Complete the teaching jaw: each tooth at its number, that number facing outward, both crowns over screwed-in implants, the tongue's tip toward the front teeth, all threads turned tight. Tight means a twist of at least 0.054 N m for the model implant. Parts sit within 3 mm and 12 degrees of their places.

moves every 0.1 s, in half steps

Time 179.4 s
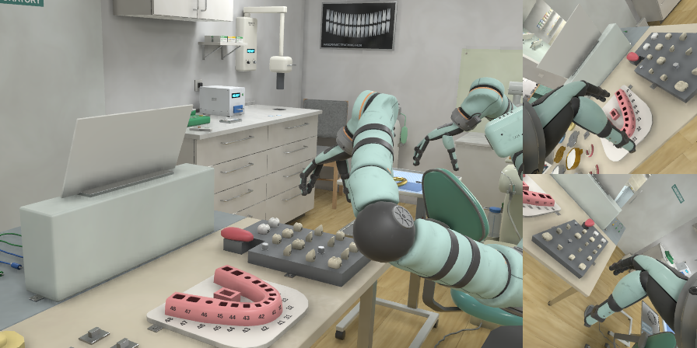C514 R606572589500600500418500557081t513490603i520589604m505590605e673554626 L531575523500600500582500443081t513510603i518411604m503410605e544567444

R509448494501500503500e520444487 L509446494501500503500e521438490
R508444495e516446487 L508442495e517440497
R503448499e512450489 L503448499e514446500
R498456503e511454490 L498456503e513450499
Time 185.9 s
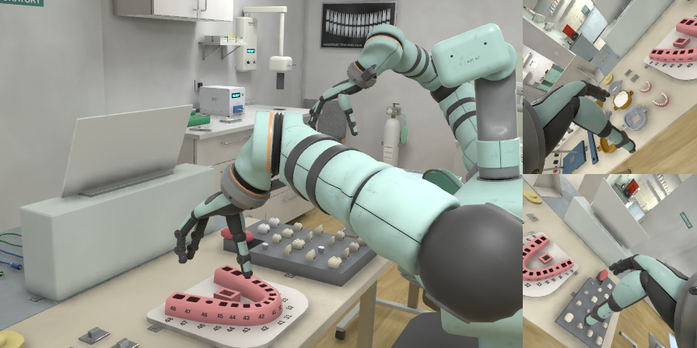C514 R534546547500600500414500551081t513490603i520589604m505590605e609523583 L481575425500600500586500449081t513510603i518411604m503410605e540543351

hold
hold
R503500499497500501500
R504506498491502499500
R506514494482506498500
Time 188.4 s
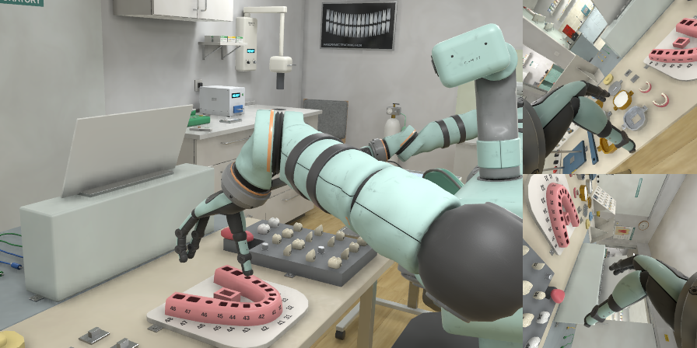C514 R542584588440567543423467445081t513490603i520589604m505590605e655540580 L482574426500600500586500449081t513510603i518411604m503410605e539543351

R590596552410592455500
R592586534423586461500
R588574519435578467500
R580560509447570472500
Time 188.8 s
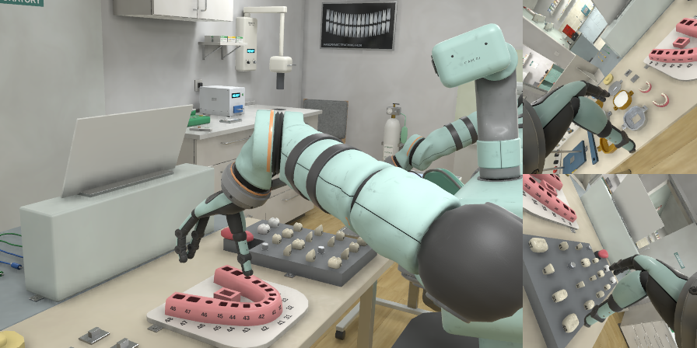C514 R563603594484597519404480519081t513490603i520589604m505590605e658533574 L481574426500600500586500449081t513510603i518411604m503410605e539543351

R568544502459558475500
R554530497470546480500
R538518496480532487500
R523508498491516492500
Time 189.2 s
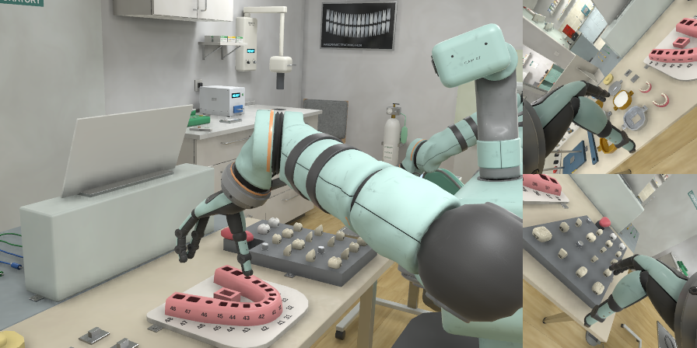C514 R574610593499600501414499550081t513490603i520589604m505590605e658530572 L481574426500600500586500449081t513510603i518411604m503410605e539543351

R508502498498506496500
hold
R501498498
hold
R498496499t500502501i500495501m500497500
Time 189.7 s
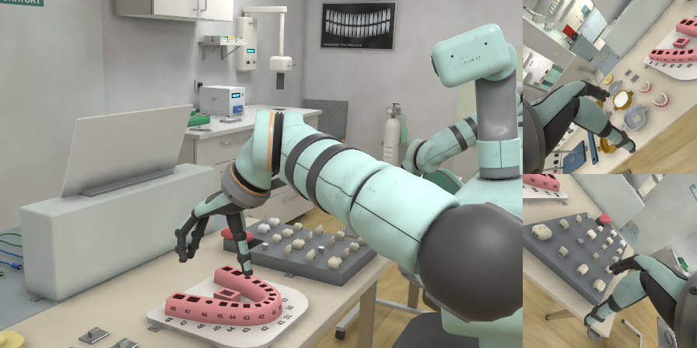C514 R574610593500600500414500552081t513490603i520589604m505590605e658530572 L481574426500600500586500449081t513510603i518411604m503410605e539543351

R478498493t500508501i500489501m500492500
R457498489500496500500t500512501i500486501m500488500
R444500487500486500500t500512501i500488500m500488500
R442500486500474500500i500489500m500488500
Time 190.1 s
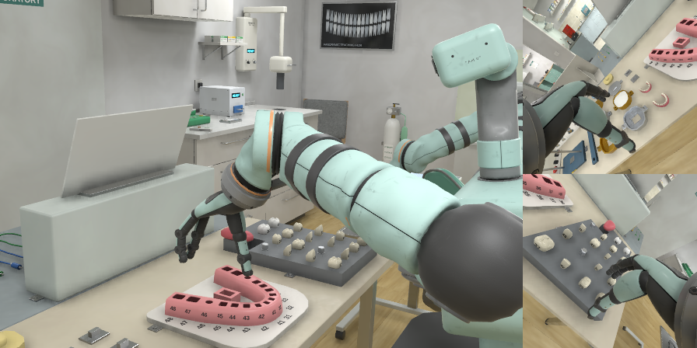C514 R564611591501600500411501545062t513501606i520574605m505577605e654536579 L481574426500600500586500449081t513510603i518411604m503410605e539543351

R445498485501466503500t500506499i500489500m500488500
R448498485501462503500t500503498i500488500m500488500
R448500485499462502500t500507499i500493500m500488500
R448502485500462500500t500511500i500494500m500495500
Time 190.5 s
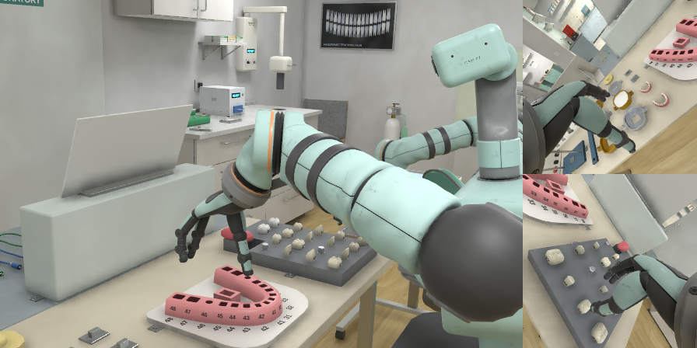C514 R552611588500600500402501518042t513508604i520562606m505563605e647547587 L482574426500600500586500449081t513510603i518411604m503410605e540543351

R447504487502462501500t500512500m500495500
R447510487501464503500t500503500i500497500
R449516486499464502500t501515497i499491498m500489497
R456522488500464500500t500503500i500500499m500499500
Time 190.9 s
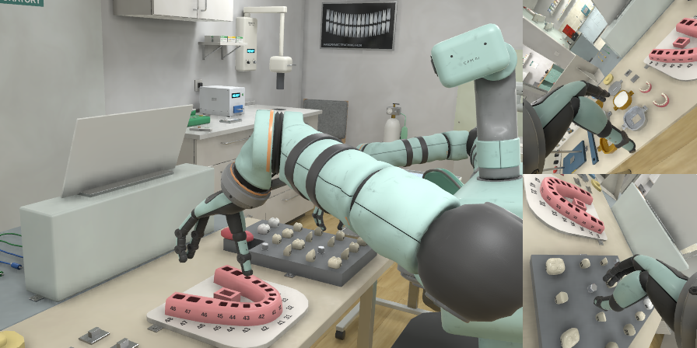C514 R540615585500600500401500489024t513520604i519556605m505556604e637559594 L481574426500600500586500449081t513510603i518411604m503410605e540543351

R469530492502472501500t500510498i500496499m500496499
R482534495501480503500t499497501i501505501m500504501
R493520496
R501504498500498500500m500503501
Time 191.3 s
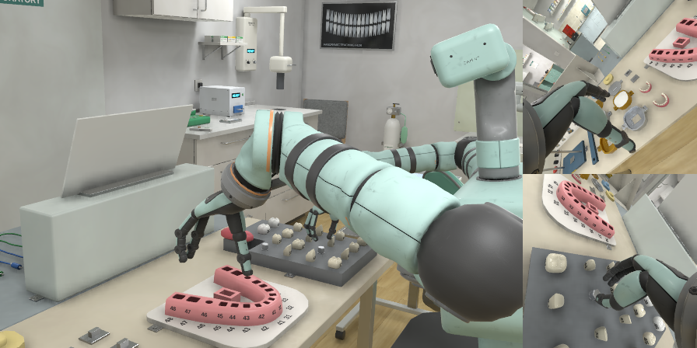C514 R536621584500600500403500477026t513520604i520559605m505558605e631567596 L481574426500600500586500449081t513510603i518411604m503410605e540543351

hold
hold
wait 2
R503496499
R503494499
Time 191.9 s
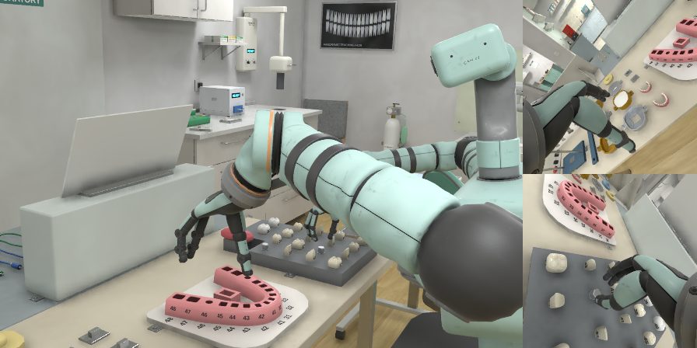C514 R536620584500600500403500477028t512519604i520560605m505559605e631567596 L481574426500600500586500449081t513510603i518411604m503410605e540543351

hold
hold
hold
R501512498
R501528498
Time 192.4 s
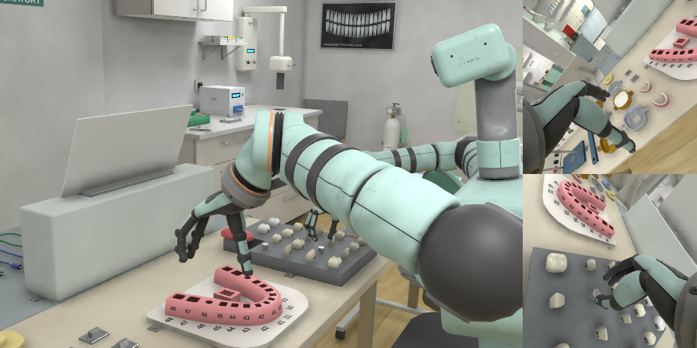C514 R536621584500600500403500477028t512519604i520560605m505559605e631567596 L481574426500600500586500449081t513510603i518411604m503410605e540543351

R501530498
R502526501t500503500i500497500m500497500
R503520499500498500500t500506500i500495500m500495500
R501514498i500495500m500495500
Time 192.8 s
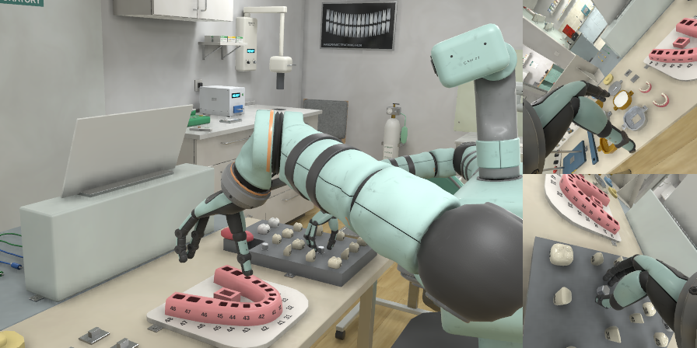C514 R536628584500600500403500476024t512521605i520558605m505557605e630571596 L481574426500600500586500449081t513510603i518411604m503410605e540543351

R501506498t500505500i500495500m500495500
R503502499t500504500i500495500m500495500
Rt501504499i499497499m500497499
Rt502517494i498491497m500491496
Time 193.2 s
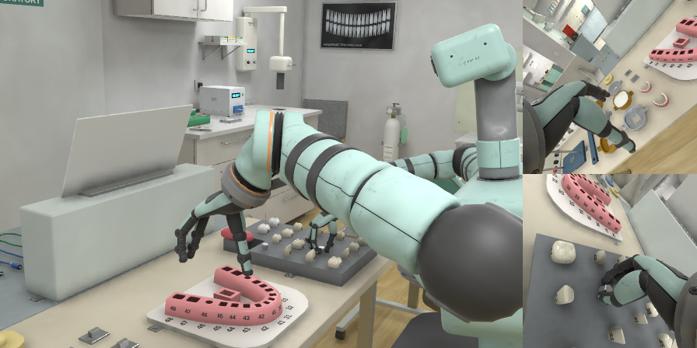C514 R536629584500600500403500476013t513526605i520552605m505552606e630572596 L481574426500600500586500449081t513510603i518411604m503410605e540543351

Rt503527488i498487495m499487493
Rt503528486i498486494m499485492
R501494498t503528486m499483491
R501474498t501520491i498492497m500486493
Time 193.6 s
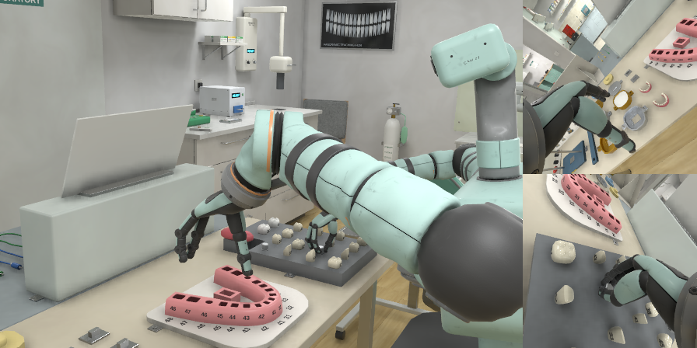C514 R536629584500600500403500476006t514531603i519547604m506552605e630571596 L481574426500600500586500449081t513510603i518411604m503410605e540543351

R501450498t500515494i499495498m499489495
R497428491502494501500t500512495i499497499m497491496
R487418480502486501500t500508497i500499500m498493497
R468428458500478500500t500506498i500500501m499494498
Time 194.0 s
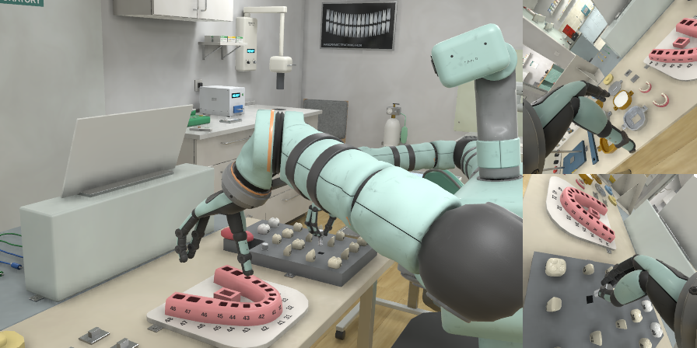C514 R535615582499600501404500471008t513530603i519548604m505552605e629566596 L482574426500600500586500449081t513510603i518411604m503410605e540543351

R450446438498472499500i500499500m499493497
R438464426500468500500t499505499i500499500
R436478420500466500500m500494497
R437486418500466500500
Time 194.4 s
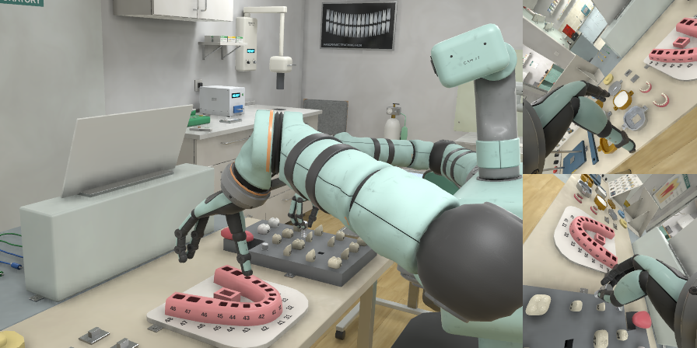C514 R522607567500600500414500450009t513528604i519548604m505552605e612570597 L481574426500600500586500449081t513510603i518411604m503410605e539543351

R437490418499468502500t500507498
R437494418499468502500t500508497i500499499
R437496418501468503500t500511497i500497499m500492498
R437498418501468503500
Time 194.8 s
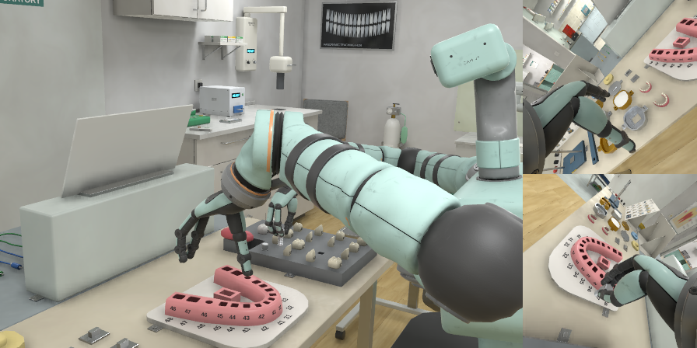C514 R507607549500600500429500429008t513529604i520548604m505552605e590574591 L481574426500600500586500449081t513510603i518411604m503410605e540543351

R436498420499468502500t500513496i499496499m499490497
R437496421500468500500t500511496i499497499m499492497
R438496419501468503500t499508497i499499499m500494497
R438498419501468503500t499505499i500501500m500495498
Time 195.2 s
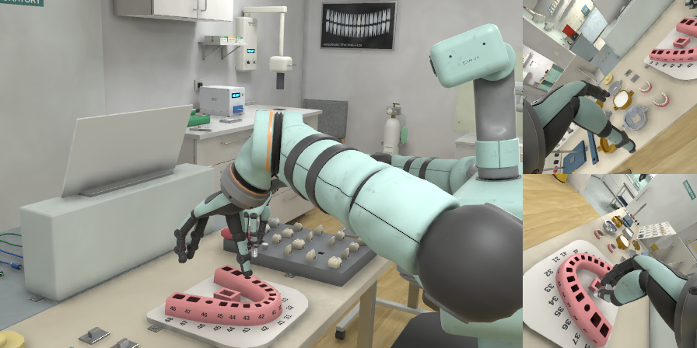C514 R492607531501600500449500414008t513529604i519547604m505552606e568576579 L481574425500600500586500449081t513510603i518411604m503410605e540543351

R437498421501468503500t498503499m500496498
R436500422499468502500t498502499
R437506425499470502500t499502499i500501500m500497498
R450524438501474503500t499502500m500497499
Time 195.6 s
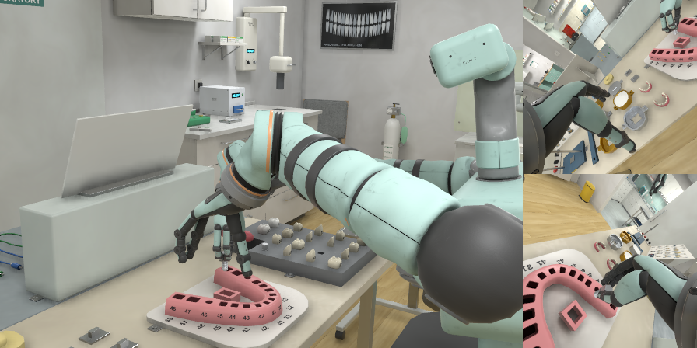C514 R478608513501600500472500404010t512527604i520548604m505552605e550574557 L481574425500600500586500449081t513510603i518411604m503410605e540543351

R466540454501480503500t500505499i500499500m500496498
R480542475501490503500t500510497i500497499m500494497
R494536491t501512496i499496499m500492497
R502520501t500509497i500498500m500494498
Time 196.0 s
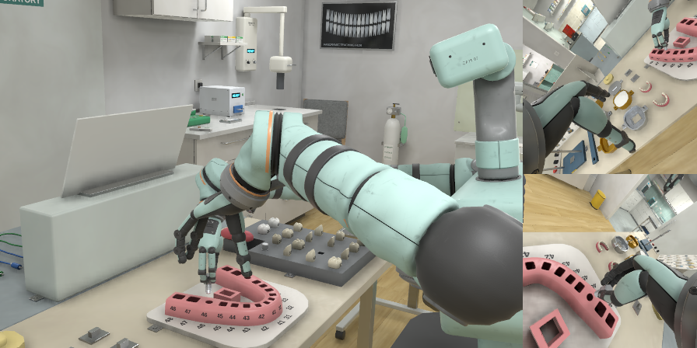C514 R472617506501600500482500402008t512529604i520547604m505552605e545576543 L481575425500600500586500449081t513510603i518411604m503410605e540543351

R503506502t500508498m500493498
Rt500506498m500494498
Rt500504499i500500499m500495498
Rt499503499i500501500
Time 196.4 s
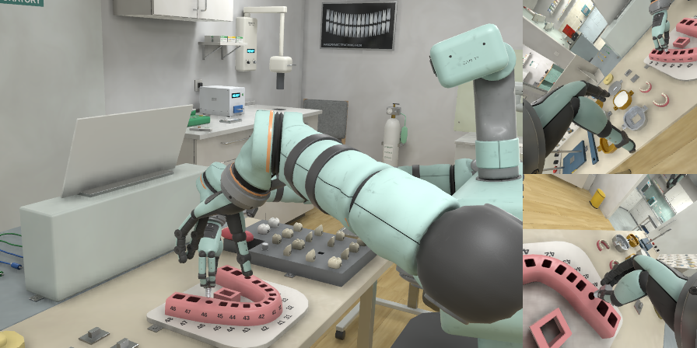C514 R472618506500600500482500402009t513528604i520547604m506552606e545577543 L481574425500600500586500449081t513510603i518411604m503410605e540543351

Rt499502499i500502500m500496498
R505496503t499502500m500497499
hold
R506496502t500506498i500499500m499496498
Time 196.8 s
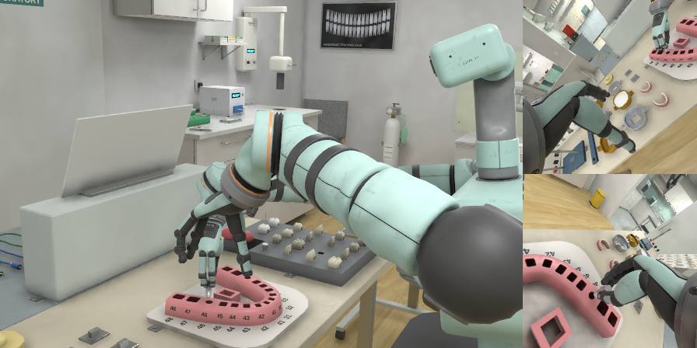C514 R472618507500600500481500402011t512527605i520549604m506552606e545577543 L481574425500600500586500449081t513510603i518411604m503410605e540543351

Rm499495498
Rt500505498
Rt500504499
R504502501t500508499i499498500m500493498
